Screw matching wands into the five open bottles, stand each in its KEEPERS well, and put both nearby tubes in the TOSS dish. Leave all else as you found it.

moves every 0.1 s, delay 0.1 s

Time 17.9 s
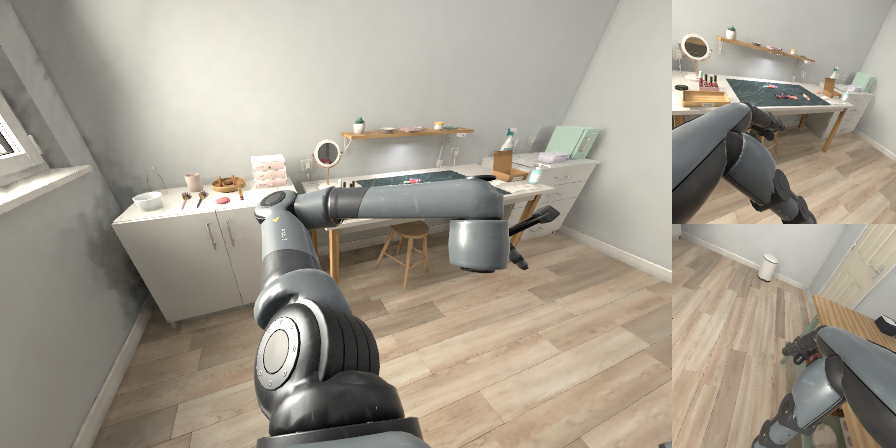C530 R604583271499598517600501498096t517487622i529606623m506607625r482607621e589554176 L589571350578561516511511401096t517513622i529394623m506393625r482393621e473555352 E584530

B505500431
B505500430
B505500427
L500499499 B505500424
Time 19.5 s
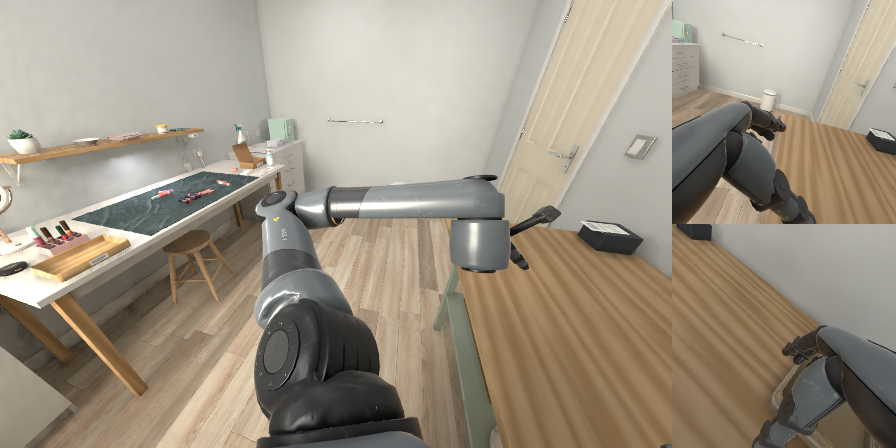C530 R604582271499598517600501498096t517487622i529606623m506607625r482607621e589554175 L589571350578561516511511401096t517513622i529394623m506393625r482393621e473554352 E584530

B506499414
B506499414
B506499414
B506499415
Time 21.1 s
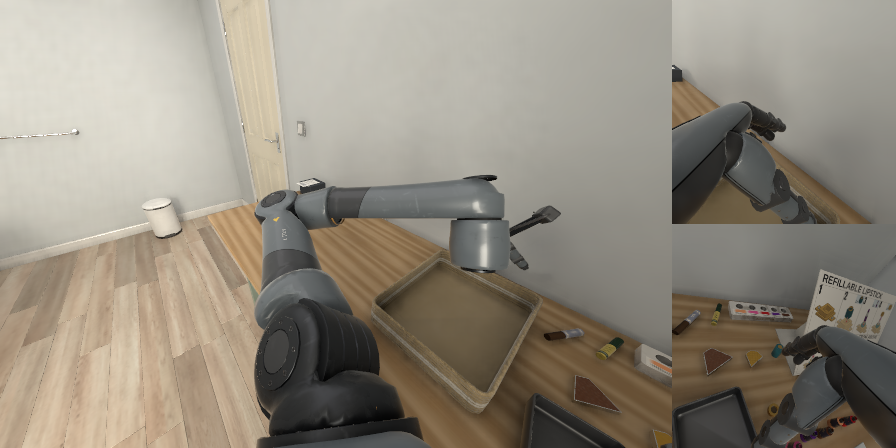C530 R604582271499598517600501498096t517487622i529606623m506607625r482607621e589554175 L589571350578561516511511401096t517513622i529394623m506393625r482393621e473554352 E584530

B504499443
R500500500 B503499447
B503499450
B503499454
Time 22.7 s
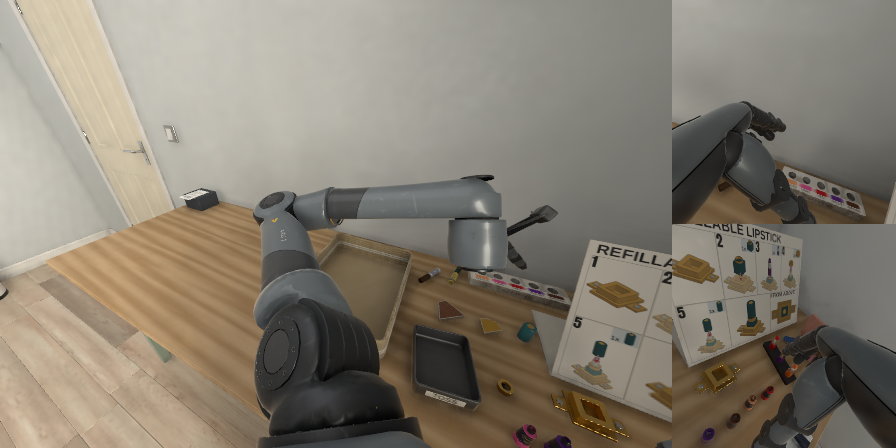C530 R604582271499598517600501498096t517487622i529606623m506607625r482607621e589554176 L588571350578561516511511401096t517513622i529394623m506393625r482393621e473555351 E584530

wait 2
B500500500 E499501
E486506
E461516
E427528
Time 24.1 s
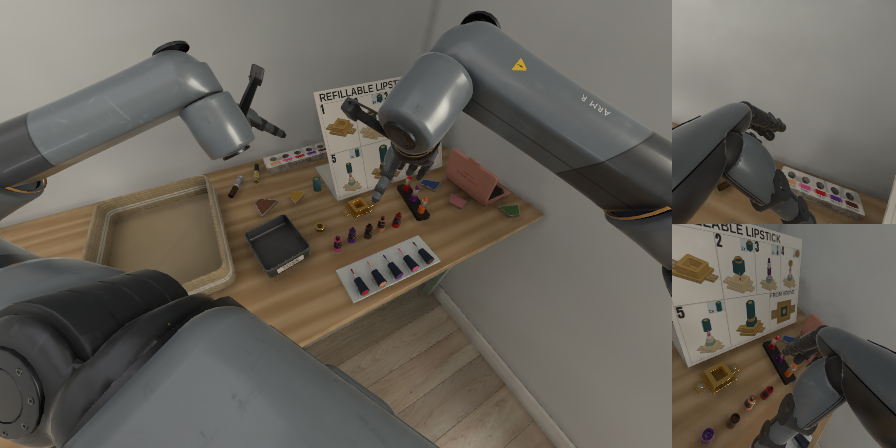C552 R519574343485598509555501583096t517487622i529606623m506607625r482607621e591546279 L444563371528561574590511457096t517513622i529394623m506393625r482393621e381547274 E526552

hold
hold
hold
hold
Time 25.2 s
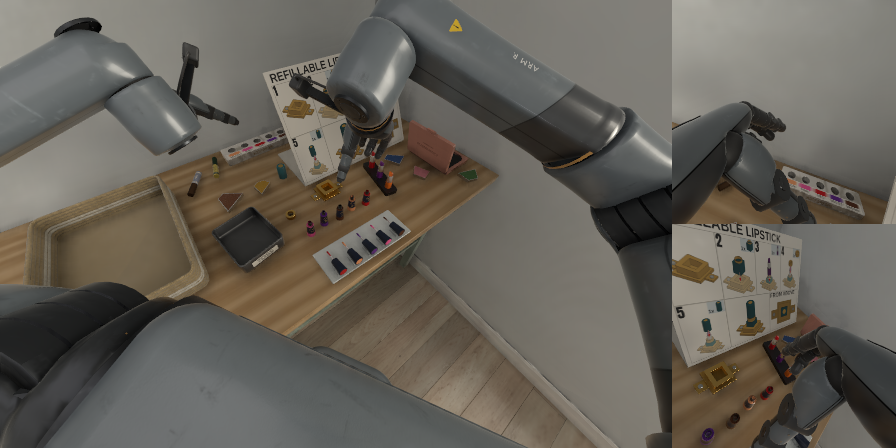C554 R510574344484598507549501587081t517487622i529606624m506563611r486565615e587546286 L433562367522561576593511464096t517513622i529394623m506393625r482393621e378546265 E522554

Rm500480468r501475453
hold
Rm500499494
Rm500500495r500500497
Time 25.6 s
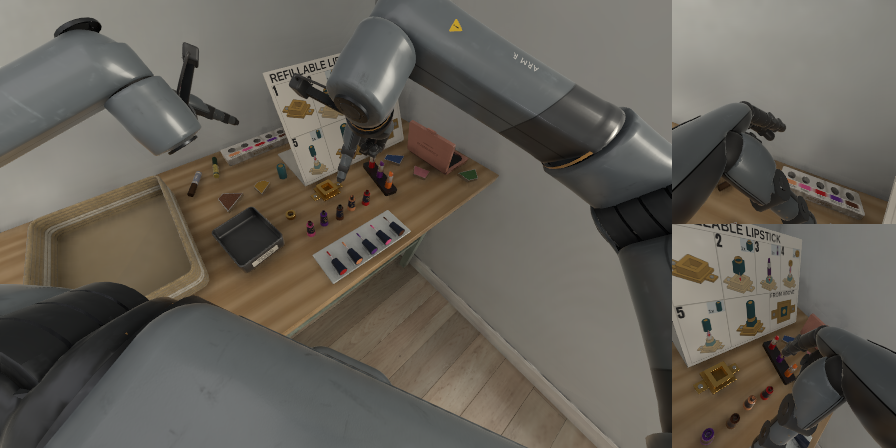C554 R510574344484598507549501587071t517487622i529605624m506543578r487540568e587546286 L433562367522561576593511464096t517513622i529394623m506393625r482393621e378546265 E522554

hold
Rm500500498 Lr501511501
Lr504542495
Lr505563468
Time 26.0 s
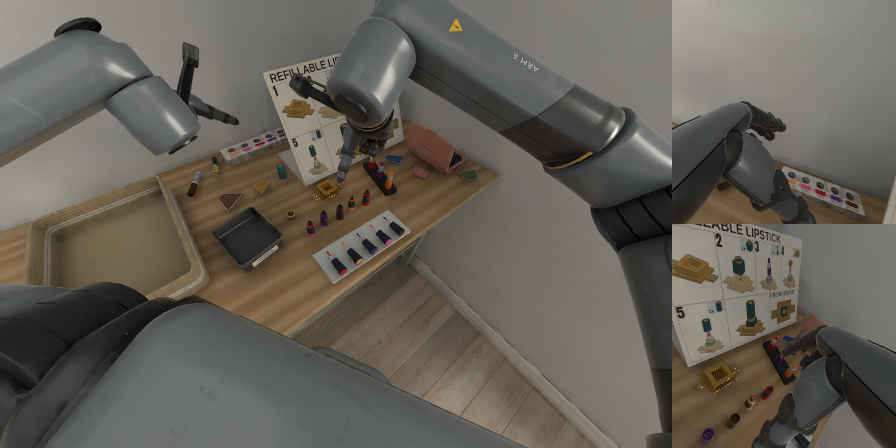C554 R510574344484598507549501587071t517487622i529605624m506544575r487540566e587546286 L433562367522561576593511464096t517513622i529394623m506393625r483408622e378546265 E522554

Lr504553450
Lr501526456
hold
Lr500501493
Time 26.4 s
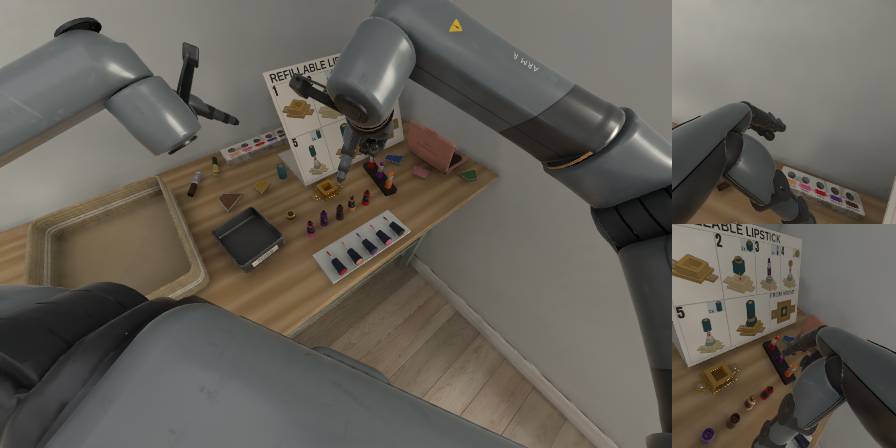C554 R510574344484598507549501587071t517487622i529605624m506544575r487540566e587546286 L433562367522561576593511464096t517513622i529394623m506393625r487461572e378546265 E522554

Lr500499495
hold
L501502500498502501500
L503506501494504502500e500503502
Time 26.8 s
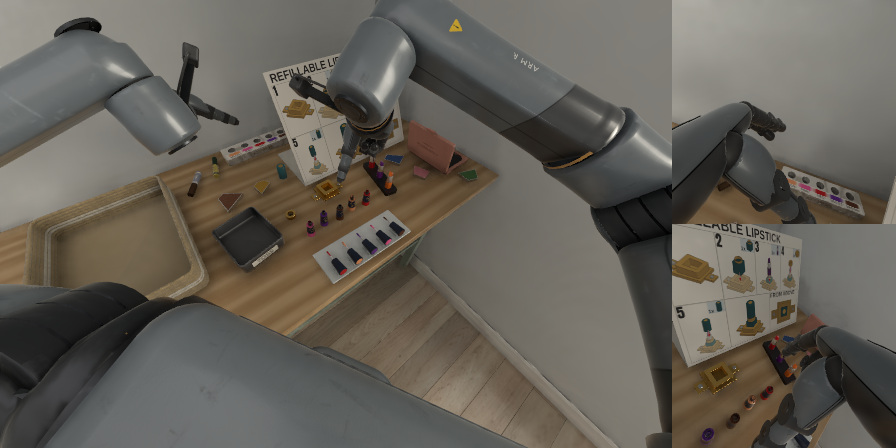C554 R510574344484598507549501587071t517487622i529605624m506544575r487540566e587546286 L433563367523562575592511463096t517513622i529394623m506393625r487460567e378546265 E522554

L505509501490507503500e501505505
L508511501488510504500e501504505
L511513501486514505500e501506506
L514513500485518505500e500509506
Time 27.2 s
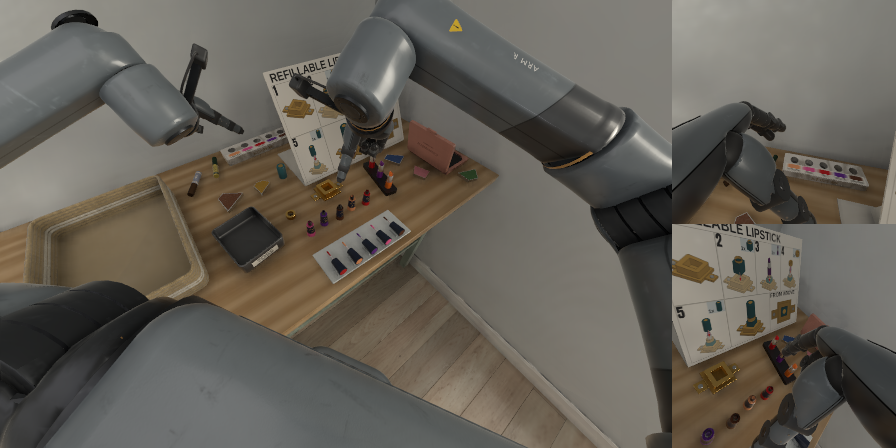C554 R510574344484598507549501587071t517487622i529605624m506544575r487540566e587545286 L437568367529575559585509448096t517513622i529394623m506393625r487460567e378548267 E522554

L516512499484521505500e500510507
L518509498485524504500e503510509
L520505498487527503500e502511509
L521501498490530502500e502510508
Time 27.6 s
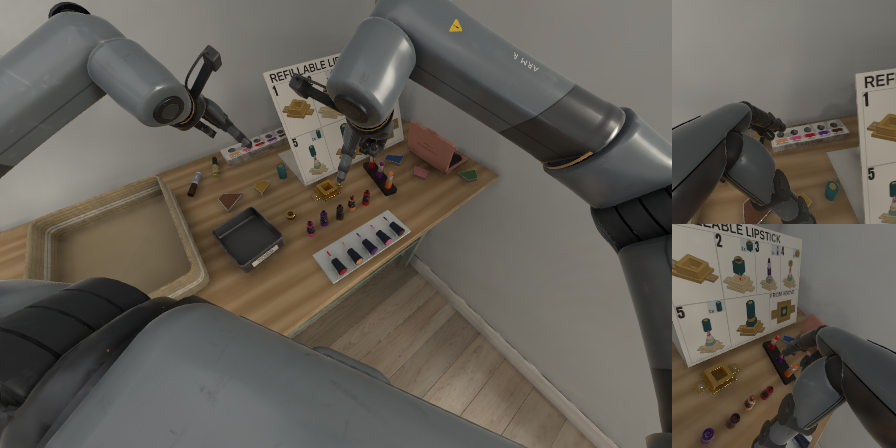C554 R510574344484598507549501587071t517487622i529605624m506544575r487540566e587545286 L445572365539588528561498421096t517513622i529394623m506393625r487460567e379552271 E522554

L521497498493531501500e504509511
L520493498496531500500e503509510
L518489499499529499500e503509510
L516486501502527498500e503508510
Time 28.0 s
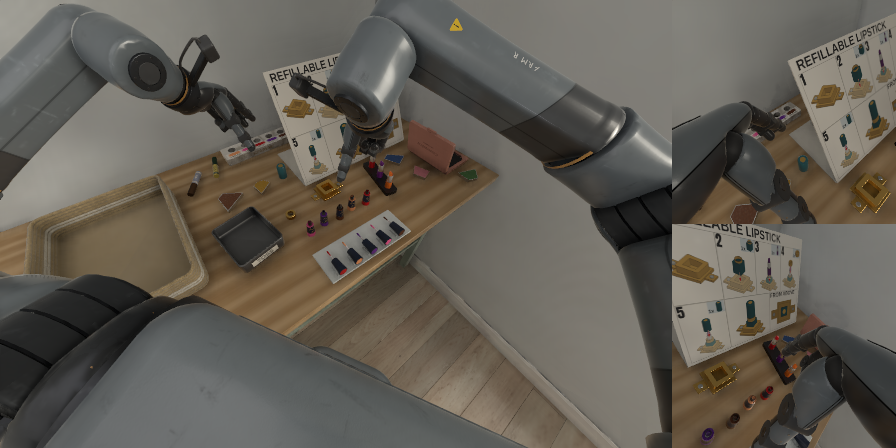C554 R510574344484598507549501587071t517487622i529605624m506544575r487540566e587546286 L454570363545589502519492402096t517513622i529394623m506393625r487460567e380556276 E522554

L513486502504524497500
L510486502505520497500
L508487502506517497500
L506490502505513497500
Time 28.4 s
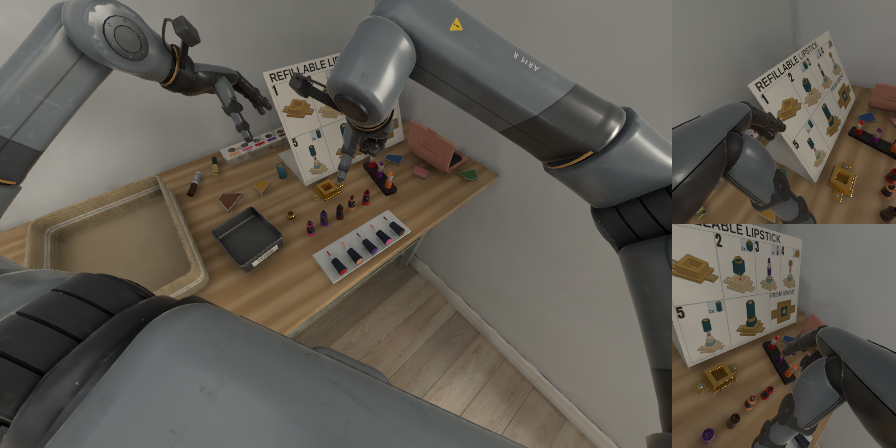C554 R510574344484598507549501587071t517487622i529605624m506544575r487540566e587545286 L459564364548588493486499401096t517513622i529394623m506393625r487460567e382558280 E522554

L503493502504508498500
L502496501502504499500
L501498500500502499500
hold
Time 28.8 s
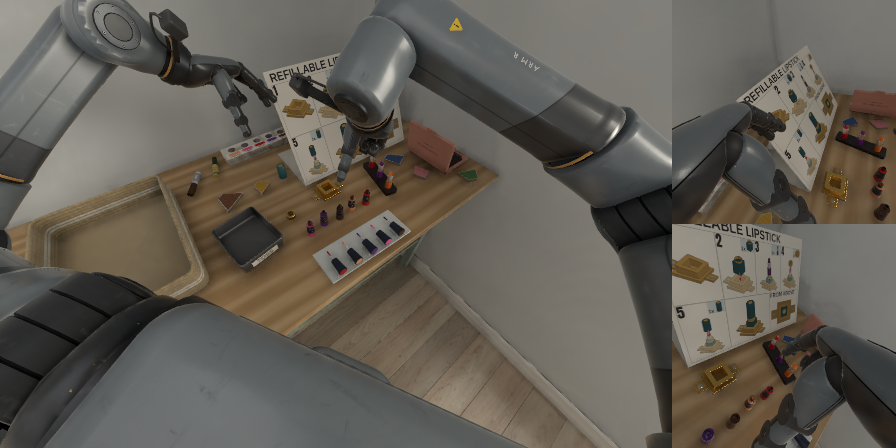C554 R510574344484598507549501587071t517487622i529605624m506544575r487540566e587545286 L460562364549587491478503402096t517513622i529394623m506393625r487460567e382559281 E522554

hold
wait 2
R499502498499500501500
R496505495497500504500
R493507491496500506500e503503499
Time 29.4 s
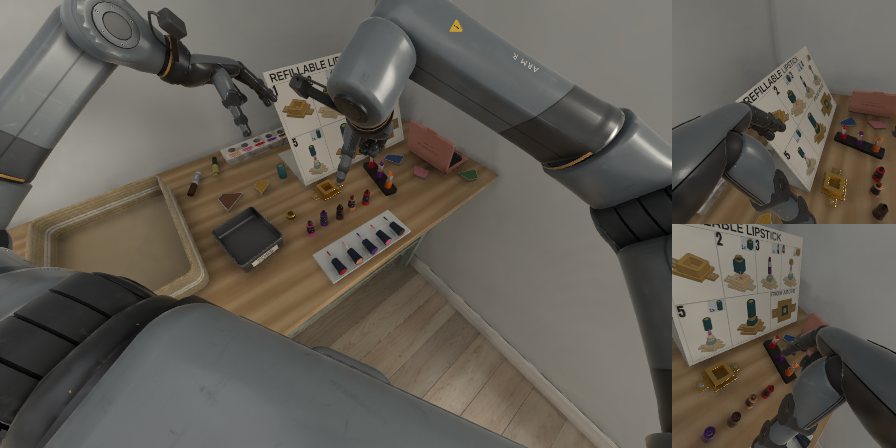C554 R509575343482598505549504587071t517487622i529605624m506544575r487540566e587547286 L460562364549587491478503402096t517513622i529394623m506393625r487460567e382559281 E522554

R491510488494500508500e505503498
R488512484492500511500e506505497
R486513481490501514500e507509496
R484513477488502516500e506511496
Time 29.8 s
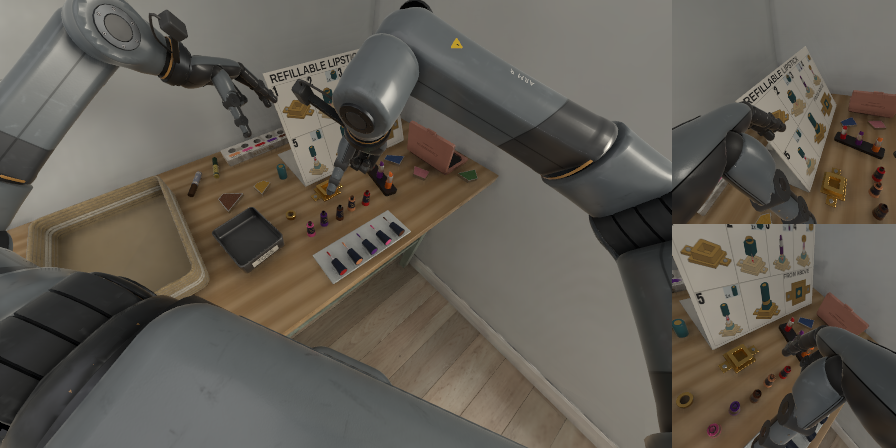C554 R503580336466594494547522585071t517487622i529605624m506544575r487540566e589550285 L460562364549587491478503402096t517513622i529394623m506393625r487460567e382559281 E522554

R482513472485502518500e507514495
R480510468482504520500e509514494
R478506465480505521500e508512494
R477503462477507523500e509516492
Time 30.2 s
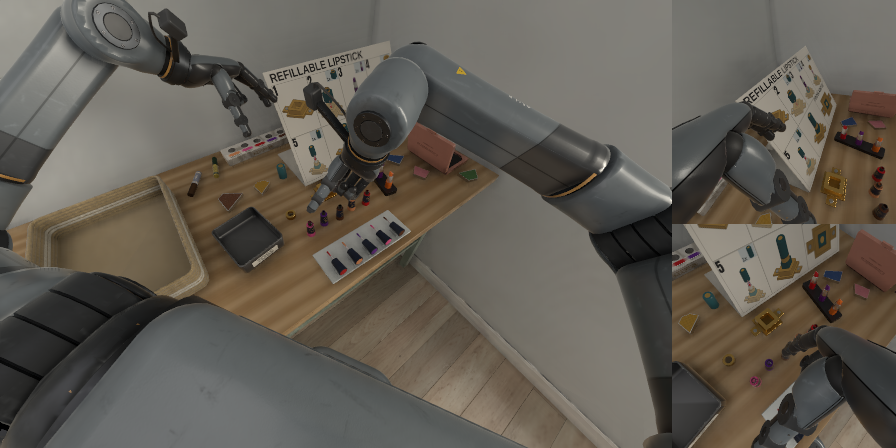C554 R493583321440576475540555573071t517487622i529605623m506544575r487540566e593554282 L460562364549587491478503402096t517513622i529394623m506393625r487460567e382559281 E522554

R478498461473509524500e509518491
R479492461469511524500e510518490
R481485464466513524500e510519489
R484478467462514524500e510520487
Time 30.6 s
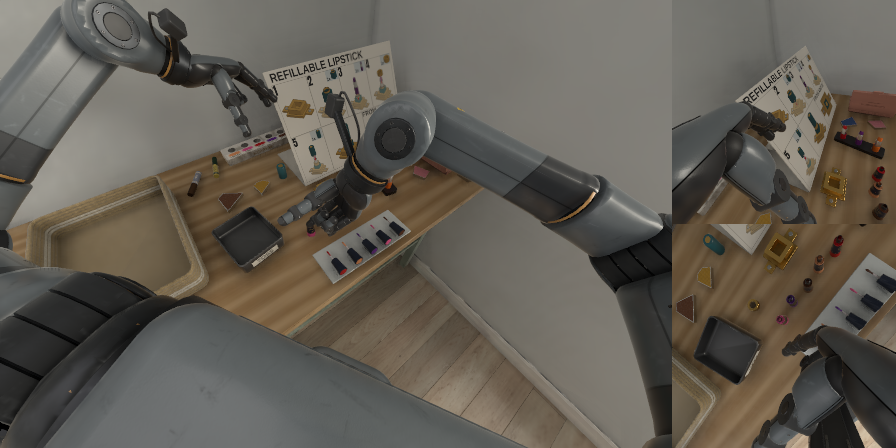C554 R483579304414535463523591533071t517487622i529605623m506544575r487540566e597562278 L460562364549587491478503402096t517513622i529394623m506393625r487460567e382559281 E522554

R487473471458515523500e511521485
R491469479454516522500e510521484 L500500499
R495466488451517521500e510522483
R499465498449517519500e509522482
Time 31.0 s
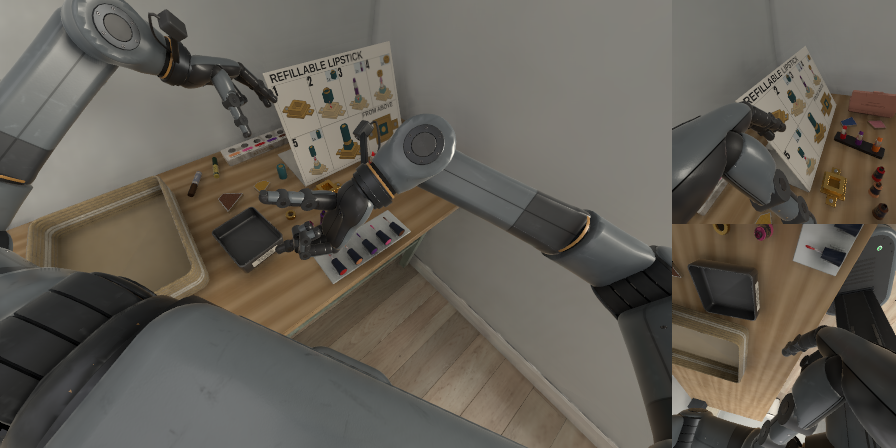C554 R478564295403484481491593465071t517487622i529605623m506544575r487540566e601571272 L460562364549587491478503403096t517513622i529394623m506393625r487460567e382559281 E522554

R504465508447516519500e508520482
R508466519448515519500e507518482
R512468531450515519500e506516484
R515471540455516518500e506512486
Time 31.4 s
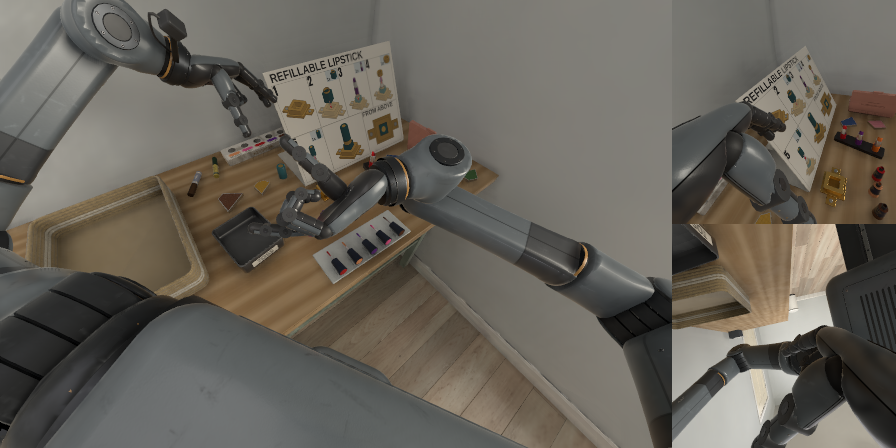C554 R481548305412461527458537417071t517487622i529605623m506544575r487540566e605577265 L460562364549587491478503402096t517513622i529394623m506393625r487460567e382559281 E522554

R519476547458518517500e505510487
R522482552462519515500e504507490
R523489554466520512500e503504493
R523496552469521508500e503501495
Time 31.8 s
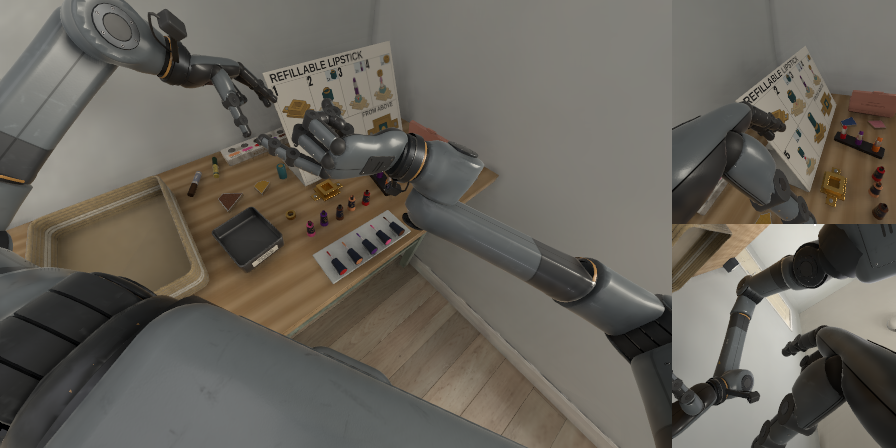C554 R491540329433473569434478428071t517487622i529605623m506544575r487540566e607579261 L460562364549587491478503402096t517513622i529394623m506393625r487460567e382559281 E522554

R522504546472520503500e502500497
R519513537474517498500e502499498
R516520528474514495500e502498499
R512525517475510492500e502499499
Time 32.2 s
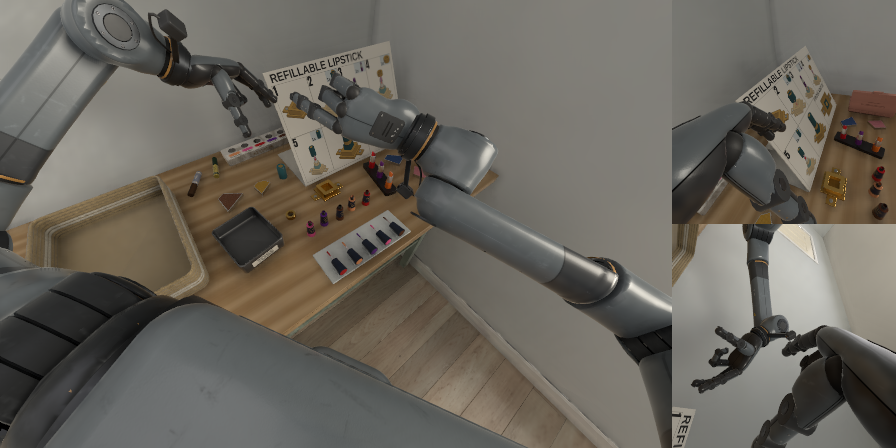C554 R500547346453507588419456461071t517487622i529605623m506544575r487540566e608578260 L460562364549587491478503402096t517513622i529394623m506393625r487460567e382559281 E522554

R509529507477506489500e502499499 L500500500
R505531496478502487500e502496500
R503531488478499487500e502495501
R501529481480496487500e502495501
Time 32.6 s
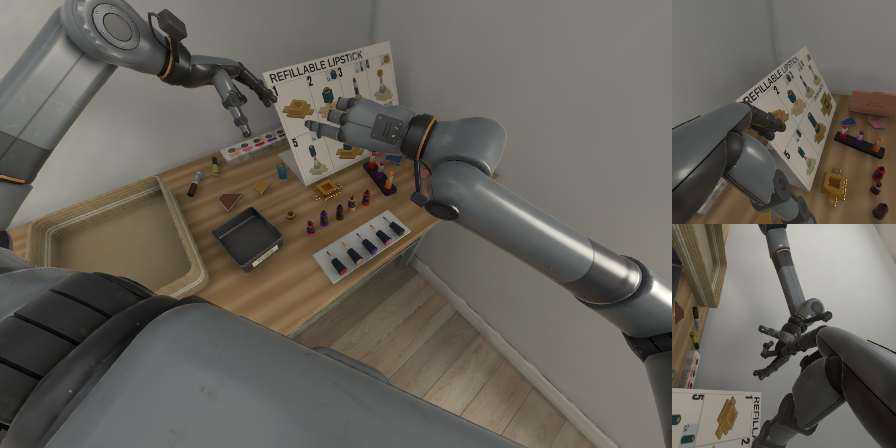C554 R503561345461544581411461479071t517487622i529605623m506544575r487540566e609576260 L460562364549587491478503402096t517513622i529394623m506393625r487460567e382559281 E522554

R500527475482493487500e502495501
R501523472484492488500e502493501
R501520471485491489500e502495501
R501518470487490489500e500496502
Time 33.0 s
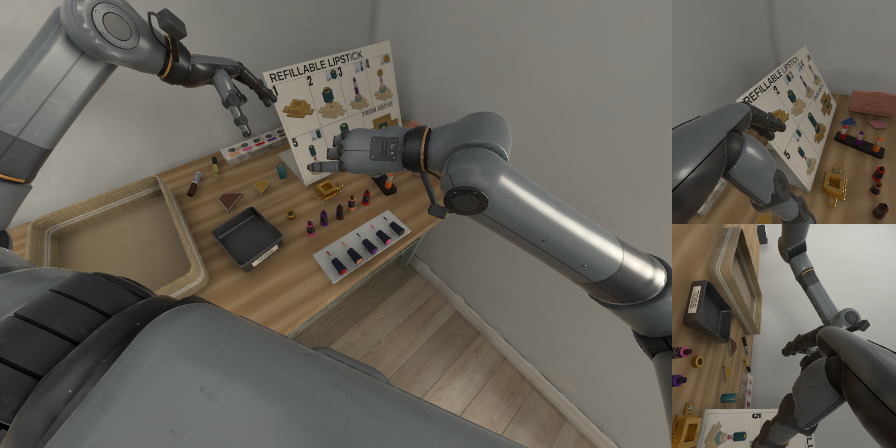C554 R503573333463569563407472476071t517487622i529605623m506544575r487540566e610574260 L460562364549587491478503402096t517513622i529394623m506393625r487460567e382559281 E522554

R501514472489490490500e500496502
R502511474491491492500e501496501
R503509477492492493500e501497501
R503506481493493494500e501498501
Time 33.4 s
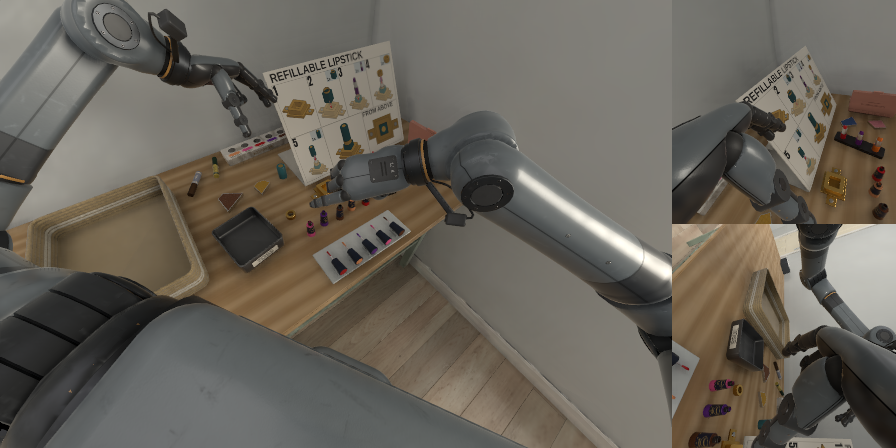C554 R504579320465581547408480467071t517487622i529605623m506544575r487540566e611573260 L460562364549587491478503402096t517513622i529394623m506393625r487460567e382559281 E522554

R502504486495494496500
R501503490497496497500
R501502494
R500500498499499500500
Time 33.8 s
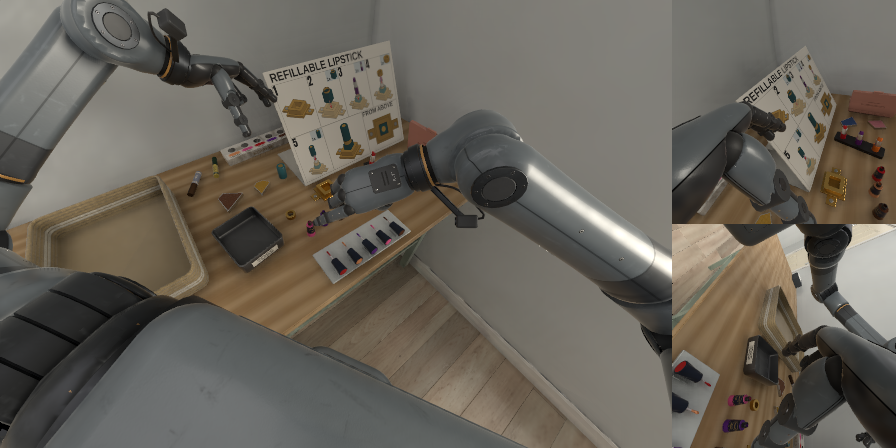C554 R505581315467585541409483462071t517487622i529605623m506544575r487540566e611572260 L460562364549587491478503402096t517513622i529394623m506393625r487460567e382559281 E522554

R500500500
hold
R500500500
R500498499t500503501i499492502 L501499500t500497501i500503501m500503500
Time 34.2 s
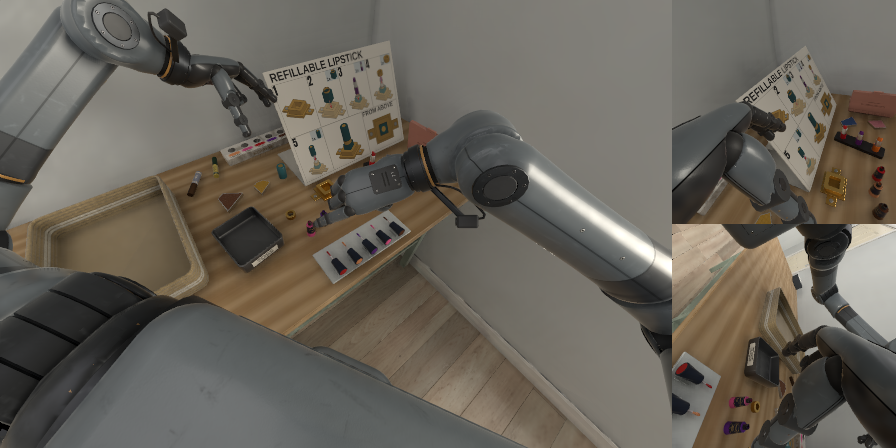C554 R505581315466585541409482461071t517487622i529605623m506544575r487540566e611573260 L460562364549587491478503402096t517513622i529394623m506393625r487460567e382559281 E522554

R500493498t500508502i499486502 L505495503t500492502i499508501m500509500
R500489496t500512502i499484501 L511490506501501501500t500488502i499511501m500512500
R499489495t500510501i499489500 L519487510501503501500t500490501i499512500m500512500
R499492494t500511500i499490500 L525485513501504501500t500489500i499511500m500512500
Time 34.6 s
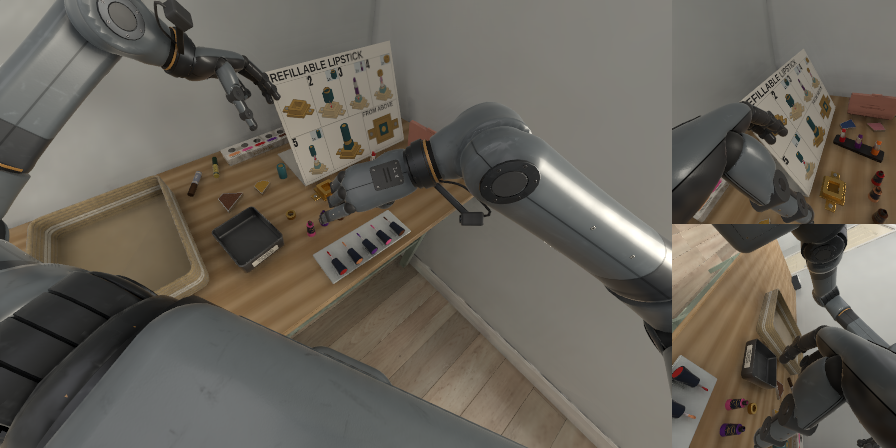C554 R504577314466585541409482461051t517498624i527588625m506544575r487540566e611571261 L465558367548587491476503403080t517502624i528406625m506405625r487460567e383553285 E522554

R499499494t500510500i499489500 L528489515501504502500t500491500i499512500m500512500e510457517
R500507495t500510500i499489500 L528495515501504501500t500490500i499512500m500512500
R500514495500500499500t500510500i499489500 L523505513t500489500i499511500m500512500e511467510
R499519495t500509500i499489500 L518514512501501500500t500490500i499512500m500512500e508490512
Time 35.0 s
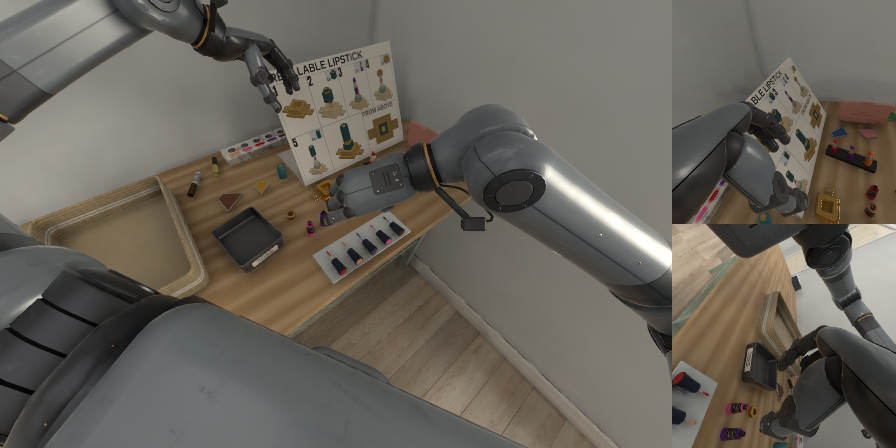C554 R504579312467585541409483462033t517510624i526576625m506544575r487540566e611572260 L476556373546588489471503404054t517490624i527420625m506419625r487460567e388535291 E522554

R498520496t500508500i500494500 L517519511501501500500t500491500i500505500m500505500e508511519
R499520497t500508500i500495500 L518521511500501500500t500491500i500505500m500505500
R500521497t500509500 L518522511500501501500t500498499r500500499
R500521496t500500499i500496499 L518521510501502501500t500492499i499507499m500507499r500500497
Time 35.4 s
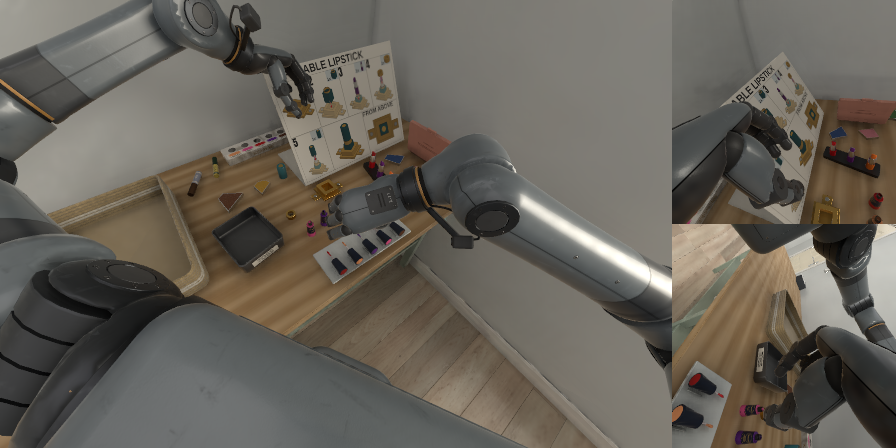C554 R504588310467585541409483461019t517520624i525568625m506544575r487540566e612576256 L483565378544589488469503405036t517480624i526428625m506427625r487460567e392543300 E522554

R500520495t500507498i499491497m500500498r500501498 L518520509t500498500i500501500m500501500r500500499
R500520496t500504500i500501500m500501500r500501500 L517520509501501500500t500494499i500503499m500502499
R499520496t500507499i500497499m500500499 L516520509500502501500t500501500i500497500m500498500r500500502
R499521496t501510498i500493498m500500498r500500498 L517521510
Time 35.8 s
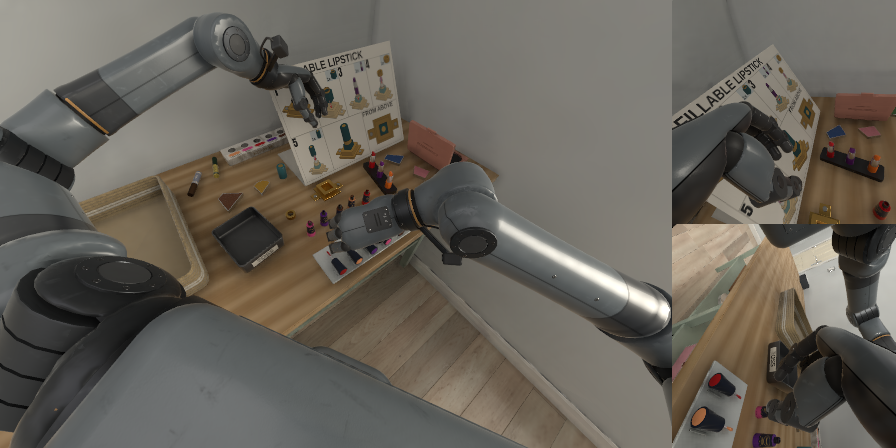C554 R503597308467585541409483462013t517525623i525565624m506544574r487541566e612580253 L491574382543589487466503406029t517476623i526431624m506430624r487460566e397551307 E522554

R500521496t499500500i500501500m500500501r500499501 L517520510501501500500
R500522495t499497501i500506502 L517520509501501500500
R499521495m500500502r500500502 L515518508501501501500
R499518496 L513515507501501501500
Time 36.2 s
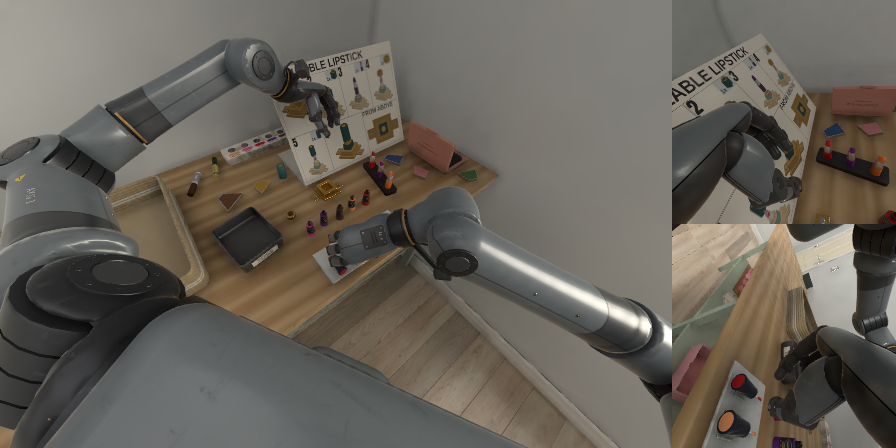C554 R503607306467585541409483461013t517526623i525567625m506544575r487540567e612584249 L498583386542590487464503407033t517478623i526428624m506429624r487460567e402557313 E522554

R500511498i500501500 L508509504
hold
hold
hold
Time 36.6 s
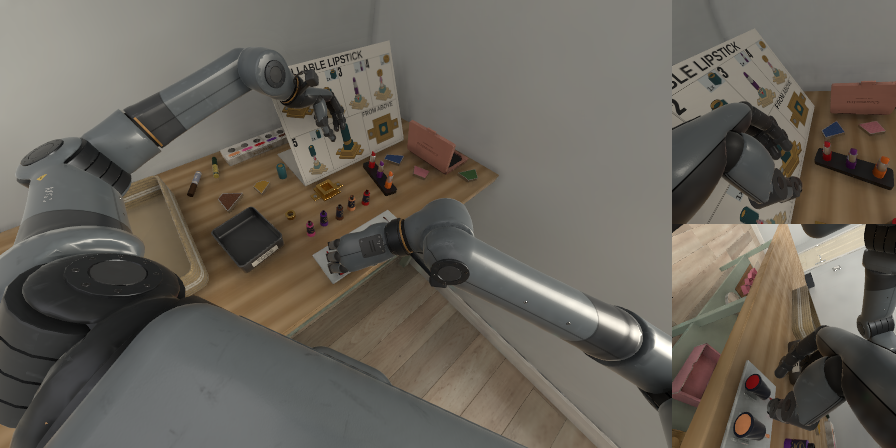C554 R503610306467585541409483462014t516525624i525568625m506544575r487540567e612585248 L500585387542590487463504407033t517478623i526428624m506429624r487460567e404558314 E522554

hold
R500500500
R499503499
R498507498
R498511499500500501500
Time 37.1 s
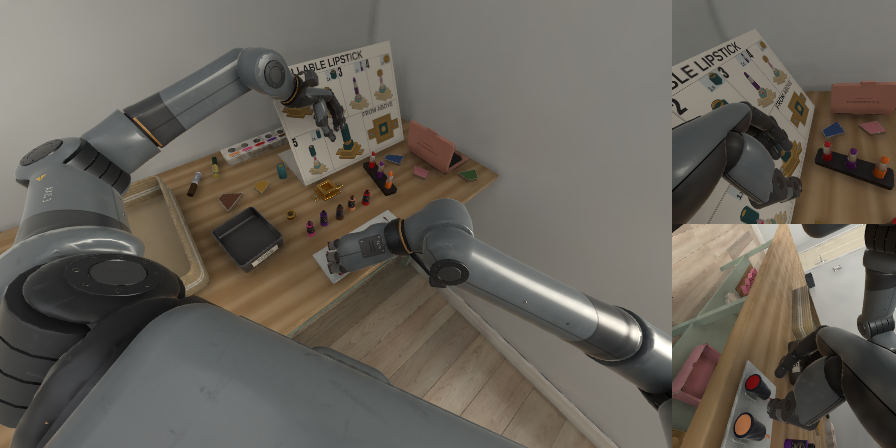C554 R503611306467585541409483461014t516525624i525568625m506544575r487540567e612585247 L500585387542590487463504407033t517478623i526428624m506429624r487460567e404558314 E522554

R499514499t501503500i500497500
R499513499t500505500i499495500
R500510499t500505500i499495500
R500506499t500504500i499494500
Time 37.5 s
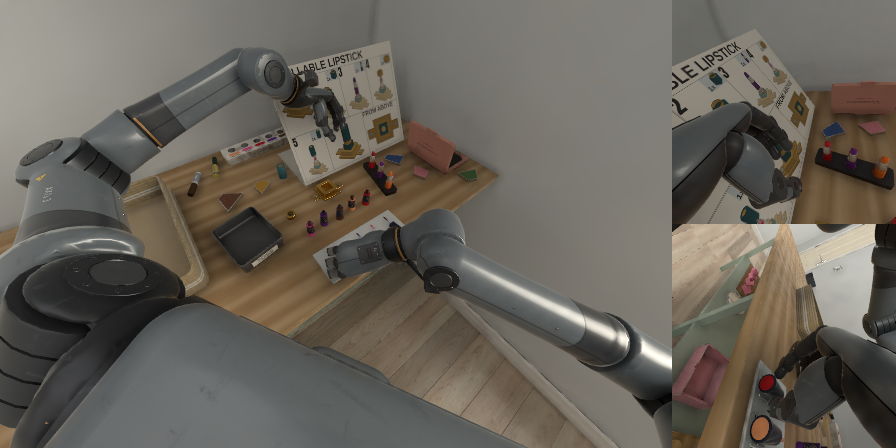C554 R502616305466585541409482461009t517528624i525564625m506544575r487540567e611588246 L500585387542590487463504407033t517478623i526428624m506429624r487460567e404558314 E522554

R500503500t500504500i500496500
Rt501503499i500495498
Rt501508498i499491497m500500497r500500497
Rt502513496i499486495
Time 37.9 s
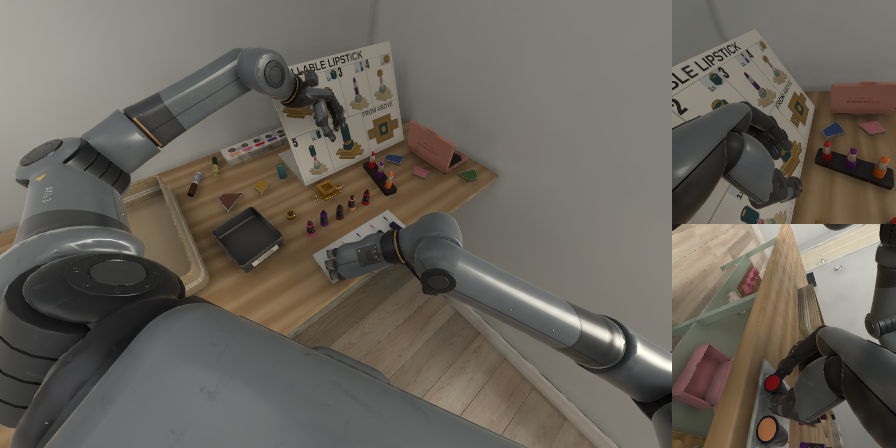C554 R502617305466585541409482461007t516530624i525562625m506544575r487540567e611588246 L500585387542590487463504407033t517478623i526428624m506429624r487460567e404558314 E522554

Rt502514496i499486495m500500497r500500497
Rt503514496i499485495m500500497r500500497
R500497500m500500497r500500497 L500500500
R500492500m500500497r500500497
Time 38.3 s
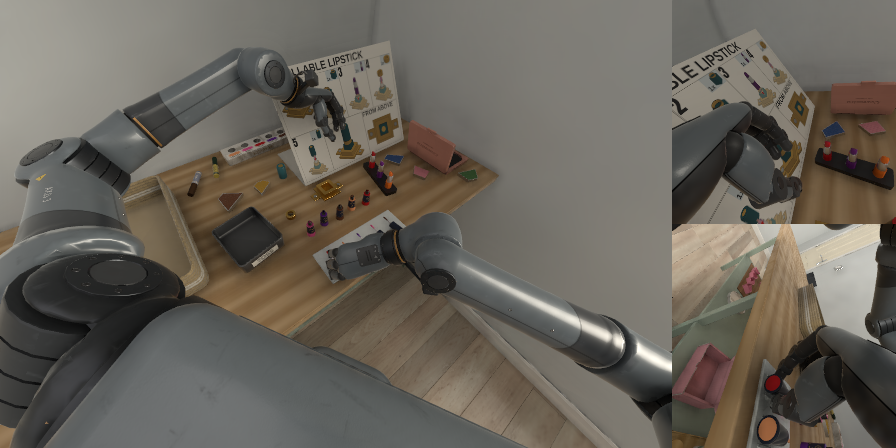C554 R502617305466585541409482462005t515531623i525561625m506544571r487541563e611588246 L500585387542590487463504407033t517478623i526428624m506429624r487460567e404558314 E522554

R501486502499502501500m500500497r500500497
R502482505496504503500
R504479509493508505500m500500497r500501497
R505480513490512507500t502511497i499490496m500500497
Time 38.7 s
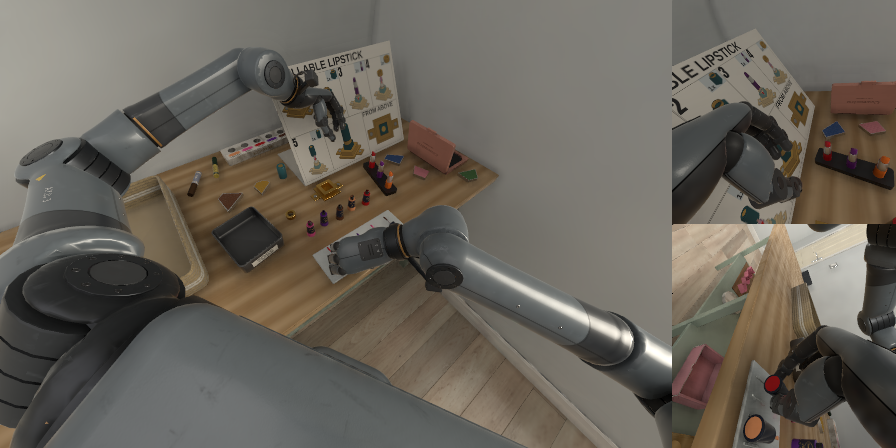C554 R503611307465586539408478467000t517539621i524551622m506544567r487541559e612586246 L500585387542590487463504407033t517478623i526428624m506429624r487460567e404558314 E522554

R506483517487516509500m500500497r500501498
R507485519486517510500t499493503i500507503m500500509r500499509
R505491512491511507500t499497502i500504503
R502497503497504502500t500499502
